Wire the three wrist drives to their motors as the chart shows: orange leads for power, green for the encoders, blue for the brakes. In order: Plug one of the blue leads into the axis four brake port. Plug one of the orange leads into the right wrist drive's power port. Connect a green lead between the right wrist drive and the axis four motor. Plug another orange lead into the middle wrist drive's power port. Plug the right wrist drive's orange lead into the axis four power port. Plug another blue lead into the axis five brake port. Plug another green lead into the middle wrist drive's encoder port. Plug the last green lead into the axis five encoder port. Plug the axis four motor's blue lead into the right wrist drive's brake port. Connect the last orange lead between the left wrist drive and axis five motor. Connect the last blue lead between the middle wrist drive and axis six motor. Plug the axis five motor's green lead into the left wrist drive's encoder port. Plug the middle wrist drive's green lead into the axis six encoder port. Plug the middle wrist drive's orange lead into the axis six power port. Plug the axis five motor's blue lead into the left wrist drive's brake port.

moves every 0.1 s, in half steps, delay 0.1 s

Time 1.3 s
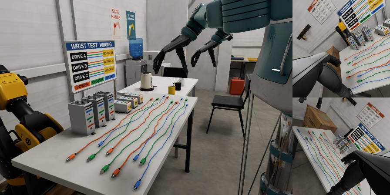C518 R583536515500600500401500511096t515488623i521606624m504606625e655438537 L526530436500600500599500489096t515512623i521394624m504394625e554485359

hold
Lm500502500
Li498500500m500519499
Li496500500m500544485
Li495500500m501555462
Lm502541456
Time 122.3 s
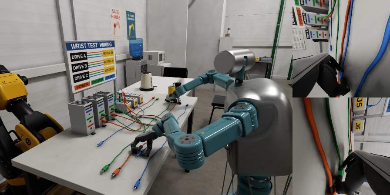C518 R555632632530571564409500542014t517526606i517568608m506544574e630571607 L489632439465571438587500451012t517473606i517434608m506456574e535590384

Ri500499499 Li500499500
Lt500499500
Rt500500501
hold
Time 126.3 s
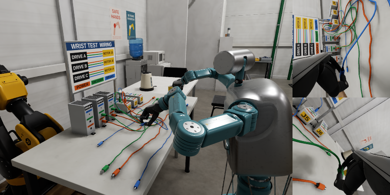C518 R563601613504592540441470575004t518533606i518560608m506545563e642564608 L496600457443572461555498416002t519465606i518441609m506455563e534577384

hold
L500500500
hold
hold
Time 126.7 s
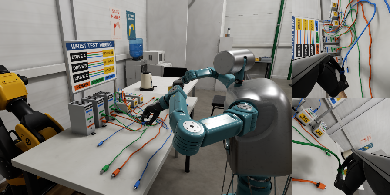C518 R563601613504592540441470575004t518533606i518560608m506545563e642564608 L496599457443572461555498416002t519465606i518441609m506455563e534577384

hold
B502500500
B509500500
L498502500500502500500 B522500500
B536500500
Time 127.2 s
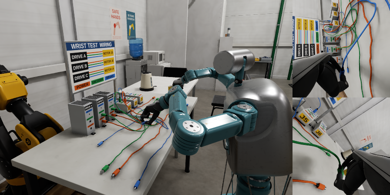C518 R561600614504592540441470575004t518533606i518560608m506545563e638564609 L494599458443572461555498416002t519465606i518441609m506455563e530577386

B548501501
B555501501
B557500500
B554500500
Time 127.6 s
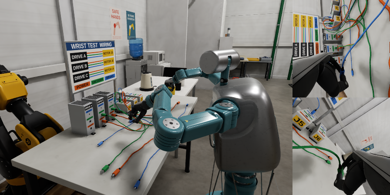C518 R541601622504592540441470575004t518533606i518560608m506545563e617564618 L474600466443572462554498416002t519465606i518441609m506455563e509577395

L502498502 B546501500
B533501500
B518500500
hold
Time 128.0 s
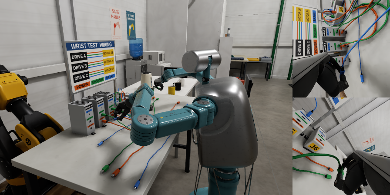C518 R523601629504592540441470575004t518533606i518560608m506545563e602564625 L456600474443573461554498416002t519465606i518441609m506455563e495577401

hold
hold
hold
R500502502
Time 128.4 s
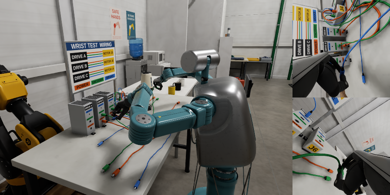C518 R524601629504592540441470575004t518533606i518560608m506545563e603564624 L457599474443572461554498416002t519465606i518441609m506455563e495577401

hold
hold
R491494484499504506500 L499494514500504500500
R481488465495508511500 L500486529500508500500
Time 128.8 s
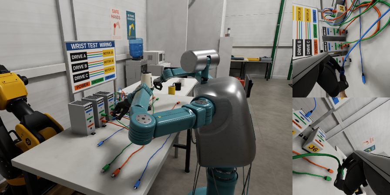C518 R523600629503592540442469575004t518533606i518560608m506545563e602563624 L457599475442572462553498416002t519465606i518441609m506455563e495577402

R472482451492514519500 L504476546500516498500
R468480444490518525500 L508470555500522498500
R466478439490520528500t499507497i502491495 L514468558500526498500
R466478439489520530500e443478481 L520468558500526498500
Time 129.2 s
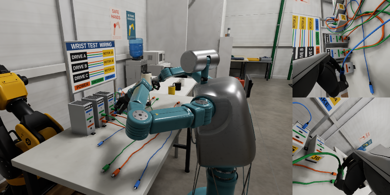C518 R517596617492594534457466583004t518533606i518560608m506545563e591561622 L458594486439573470541497409002t519465606i518441609m506455563e491574408

R465478439489520530500e446466474 L523468554502526498500e490490518
R464480441488520528500e448454468 L525472555502526500500e490486526
R460484442488520528500t501508496i502490494e447452462 L520478556500526500500e489486532
R456488447490520528500t501507497i502491495e448454458 L517482559500528498500
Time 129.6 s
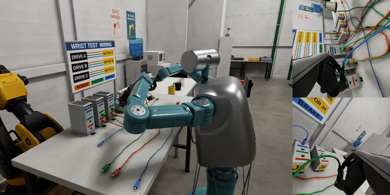C518 R508592604477593529477466591004t517533606i519560608m506545563e580552616 L463588498434573483523498403002t519465606i518441609m506455563e489571415

R452490450490520528500t501508496i501490494e446462455 L511486560502528498500
R449492452489520530500t501507497i501491495e446480459 L507490561502526498500
R445496455489520530500t501508496i501490494 L502494564500526498500
R443502463489520530500t501510495i502489493 L499498567500526498500
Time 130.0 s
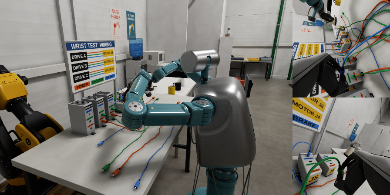C518 R497591594462588526497470595004t517533606i518560608m506545563e568548607 L464586511434575496504498400002t519465606i518441609m506455563e487571422

R441506472490518528500t502512494i503487492 L495500567502526498500
R442508483490518528500t502514493i503485491 L492504564502526498500
R444512496489520530500t502515492i503484490 L486506561500526500500
R445516508489520530500t501514493i499486491e467524480 L481508559500528500500
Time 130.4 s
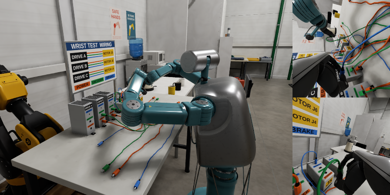C518 R484592590448581526516479596004t517533606i520559608m506545563e559552601 L463586525435575508485499401002t519465606i518441609m506455563e485572431

R448522523489520530500t502515492i501484490e478524489 L475512556502528498500
R453524537489520530500t503517490i502483488e482530496 L468516550502526498500
R460528549489518530500e492532506 L461522547502524498500
R469532557490518528500 L455526545500522498500
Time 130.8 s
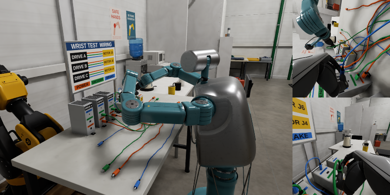C518 R474597597435571529533493594003t516533606i520559608m506545563e555558600 L456590537439576521467500406002t519465607i518441609m506455563e484576438

R483530556493514521500 L461522536500516500500
R498526547495508511500t504516491i502484489 L472516526
R502514529t503511494i501488492m500501499 L485508513502504502500
R502506511500500502500t503507497i501491495 L495502505
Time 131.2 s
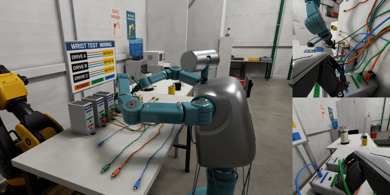C518 R472602607431565531540500592004t517533607i518559608m506545563e556563603 L450593543441576526460500409002t519465607i518441609m506455563e484578444

L498500498500500500500
Rt501509495
hold
hold
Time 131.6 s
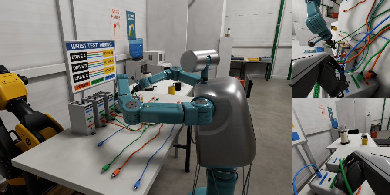C518 R472602607430565531540500592004t518533607i519559608m506546562e557563603 L450593543441576526460500409002t519465607i518441609m506455563e484578444

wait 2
R500498498
hold
R500498498 L502498500
hold
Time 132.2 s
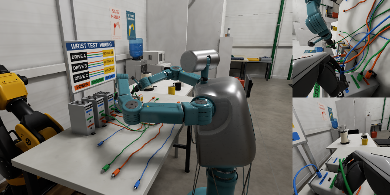C518 R472602607430565531540500592004t518533607i519559608m506546562e556563603 L450593543441576526460500409002t519465607i518441609m506455563e484578444

hold
hold
R488502506498502498500 L496514501502502502500
R477504509497504495500 L491528502503502505500
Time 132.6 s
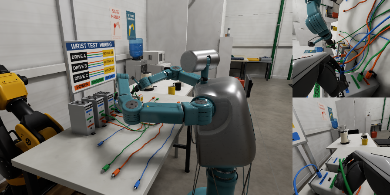C518 R471601607431565531541500591004t518533607i519559608m506546562e556563603 L450594543440576527459500409002t519465607i518441609m506455563e484578444

R464508514496506491500 L487542501504502509500
R457508517494508490500 L485544503504504509500
R457510519494508490500t501510495i501490495m500499501 L480532508503504507500
R459514518495506493500t501512494i501488493e468510460 L475516511
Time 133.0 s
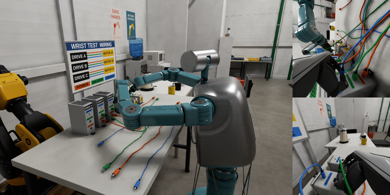C518 R463603611437571532545501589004t517533606i519559608m506546562e549565596 L446601544437572530457500410002t519465607i518441609m506455563e484584443

R473520512t502514493i502486492 L481506510
R487522505t502516492i503485491 L487500505
R496518501500500500500t502515492 L491498504
R500514500t501511494i502489494m500501499 L491498504
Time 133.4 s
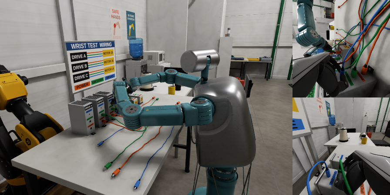C518 R459608612439572532547501588004t517533607i518559608m506545563e546568592 L443602545437572530457500410002t519465607i518441609m506455563e484584446

R500512500t501509495i502491495 L493500503
R500512500
Rt501511494i502489494
Rt502513494i503487493m500499501
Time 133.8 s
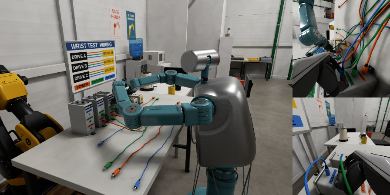C518 R460609612439572532547501588004t517533606i518559608m506546562e546569592 L443602546437571530457500410002t519465607i518441609m506455563e484584446

Rt502515493i503485492
Rt502516491i502484490
Rt502518490i500483489
Rt503519489i503481488
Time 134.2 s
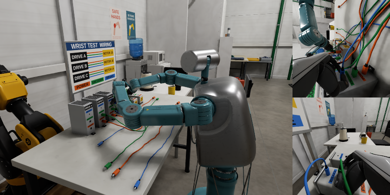C518 R460609612439572532547501588004t517533607i518559609m506545563e546569592 L443602546437571530457500410002t520465607i518441609m506455563e484584446

hold
hold
R498512500500500498500t504526483i505475481 L487500501t502475482i506525480
R497522497t504528480i505474478 L479500501502502500500t502473480i507527478
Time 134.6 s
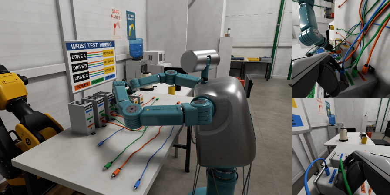C518 R460610612439572532547500588003t517533607i519559609m506545563e546569592 L443602546437572530457500410002t520465606i518441609m506455563e484584446

R497526497i506473478 L475502501502502502500t502472480
R495528497499500496500 L473504500500502502500i507527477
R495532497t504529480 Lt501472479
R495534497 L480504500i507528477
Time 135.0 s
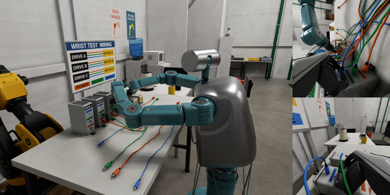C518 R459612612440573533547499588003t517534606i519560609m506545563e545570591 L441602546437571532454500411002t521465607i518441608m506455563e485584448

R495526497 L482502498
hold
hold
hold
hold
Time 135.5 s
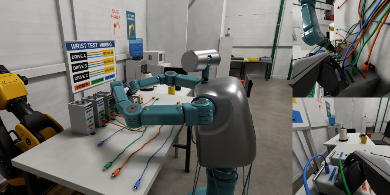C518 R459612612440573533547499588003t517534606i519560609m506545563e545571591 L441602546437571532454500411001t521465607i518441609m506455563e485584448

R498510500497498497500 L492502498
R500496500494498499500 L501502496502496500500e497490487
R500494500496500499500 L503500497e498492489
R500494500
Rt505526482i506475481m500501499
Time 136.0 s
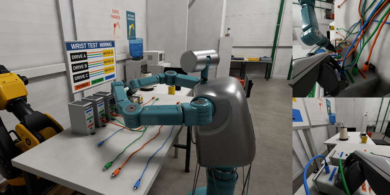C518 R459612612440574530547501589003t517534607i518560609m506545563e546570592 L441602546437570532456500410001t521465607i518441609m506455563e484583446

Rt504524483i505476482 Lt501472477i507529477
Rt505526481i506474480
Rt505529478i507473477
hold
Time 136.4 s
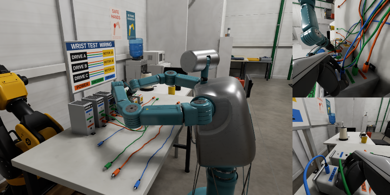C518 R459612612440574531547501588004t517534607i518559609m506546562e546570592 L441602546437571532455500410001t521464608i518441609m506455563e484583446

Rm500499501
hold
R502498498t503516491i504484490 L500502498t501474480i507527479m500500501
R502502498t501500500i500499500m500501499 L498502500t499485490i503514489m500501505
Rt500499500i500501500m500501499 L496502499t497503498i500498497m500502508
Rt500498500i500502500 Lt496510500i498491498m500500506
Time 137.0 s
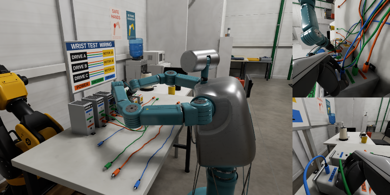C518 R459611612440574531547501588005t517533608i518560610m506546562e546570592 L441602546437571532456500410001t521465607i520440608m506457567e484583446

R502504498t500498500i500502500 L498496500t496512501i498490499m500500506
R509504496t500497500i500503500 L500490500i498492500m500500505
R516494491t500493499i499508498m500499504 L507484497t499502499i499498500
R525476487t500495499i499506498m500498507e515474516 L518478494t500499499
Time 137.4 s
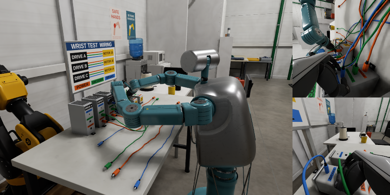C518 R461612612440574531547501588009t516530607i518563610m506546562e547569594 L441601546437571532456500410017t517476607i517431607m506457574e484583446

R539452480m500500507 L528466484498498500500i500501500
R555432473m500500506 L541454472498494500500
R561418473t501500500m500500505 L544454459500488500500
R560408481500500498500m500499504e540446523 L537462443500480500500
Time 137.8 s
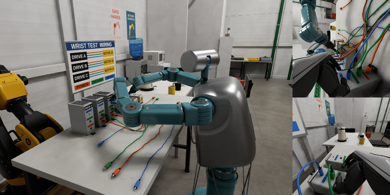C518 R471598607440574531546501589015t517526606i517568608m506544571e553561599 L449592540435571529460500408015t517474606i517432607m506457574e484579440

R553412491502494490500m500499503e539448519 L527474434500476500500
R546424504504486480500e537452517 L516482430500474500500
R540444515506482473500e536462514 L504492427500472500500
R531466519507478469500i500499500 L494496425500470498500
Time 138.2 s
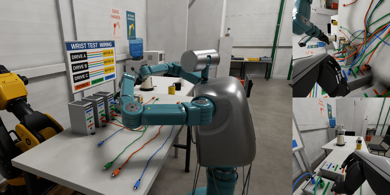C518 R481584606444578529540495591015t517526606i517568608m506543574e561551603 L452588527431570518475500403015t517474606i517432607m506457574e485576428

R526482520507478469500 L488500426498470498500
R526494522509478469500 L482504424498472500500
R528502523509478469500 L478506423500472500500
R529508525509476469500 L476506423500470500500
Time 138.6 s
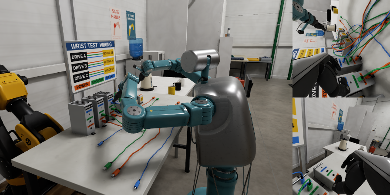C518 R487581611459587526523482596014t517526606i517568608m506543574e567548606 L449588511429570503496500400015t517474606i517432607m506457574e488576417

R531514527509478469500 L476504423498470500500
R532520530509478469500 L478504425498472500500e518492457
R532522530507478469500 L476506425500472500500
R532522530507478471500 L476506423500470500500
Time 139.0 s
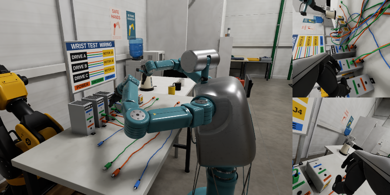C518 R494585616475593526502473596014t517526606i517568608m506543574e573549611 L445589494430571488516500401015t517474606i517432607m506457574e491576408

R532522530508478471500 L476506423500470500500
R532524530509478469500e529500515 L478506423500472500500
R532524530507478469500 L478506423500472500500
R533522528507478469500 L476506423498470500500
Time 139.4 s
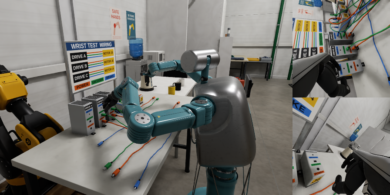C518 R502589623491595529480470593014t517526606i517568608m506543574e579549614 L440590478434571474536500407015t517474606i517432607m506457574e496577400

R531524527509476469500 L476504425500470500500
R531526527509478469500 L478510425500470500500
R529528527508478471500 L479516428500472500500
R527530526507478471500 L479524430498472500500e520500474
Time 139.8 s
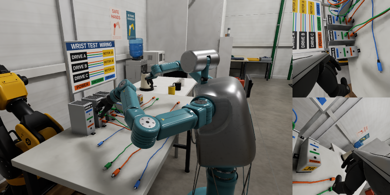C518 R509594628507594535459471586014t517526606i517568608m506543574e585551617 L436592461441571461555500417015t517474606i517432607m506457574e500578394

R525532524507478469500 L480532434500470500500
R524532522509478469500 L481540436500470500500
R522536521509476469500 L483550441500472500500
R522538519509476469500 L482552443498472500500
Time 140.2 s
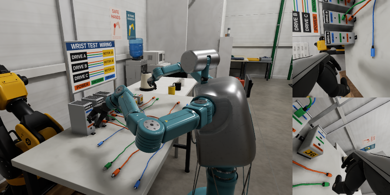C518 R515601634521588542439478576014t517526606i517568608m506543574e589554619 L432599447451571450572500430015t517474606i517432607m506457574e503579390

R520540519507478471500e511504505 L482554443500472500500
R518542518508478471500e507506504 L482554443500472500500
R520544519509478469500e508524510 L483556441500474500500
R524552520509478469500e511538515 L482556443500478500500
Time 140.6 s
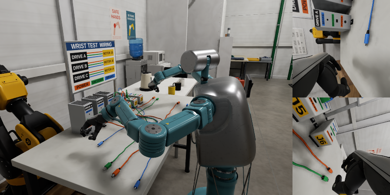C518 R519609638531579552424488564014t517526606i517568608m506543574e591557621 L429611435462571441584500446015t517474606i517432607m506457574e505582388

R526554522506482475500e517544516 L485548449500484500500e507508495
R524552520504486482500e517538514 L489540459e510504492
R519538517502492490500 L494524474500498500500e510500490
R508520508 L499512487e505500495
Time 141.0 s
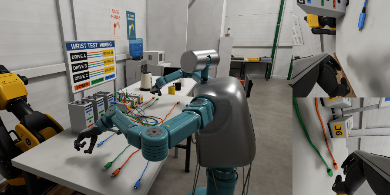C518 R525619643537571559416499554014t517526606i517568608m506543574e594564623 L426620425468571437589500454015t517474606i517432607m506457574e507584386

L498502498
R500500500500500500500
hold
B499500500
B491500500
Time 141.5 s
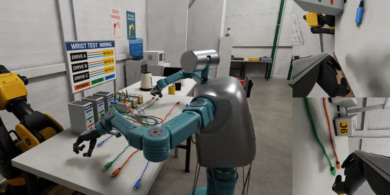C518 R525621643538571560415500553014t517526606i517568608m506543574e594564623 L426621424468571437589500454015t517474606i517432607m506457574e508584386

B478500500
B464500500
B452500499
B445500499
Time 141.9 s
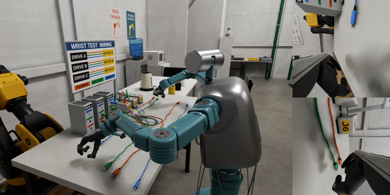C518 R535621639538571560415500553014t517526606i517568608m506543574e607564618 L436621419468571437589500454015t517474606i517432607m506457574e520584380

B443501499
B445501500
B452500500
B463500500
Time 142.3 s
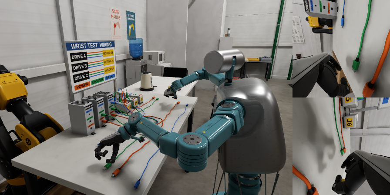C518 R558621628538571560415500553014t517526606i517568608m506543574e629564608 L458621409468571437589500454015t517474606i517432607m506457574e542584370

B477500499
hold
hold
hold
